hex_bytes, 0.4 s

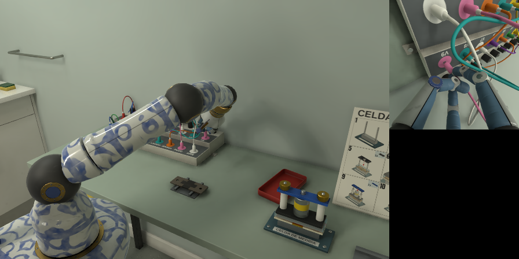R 21 530 1164, -27 75 61, -30 -67 68, 8, tips 0 21 120, 8 1 146, -8 1 146. Base. Camera 626, -2 41 91, 100 5 0

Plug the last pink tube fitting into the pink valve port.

7FF7FE80C800800800DD9800800800800800800800800800800800800
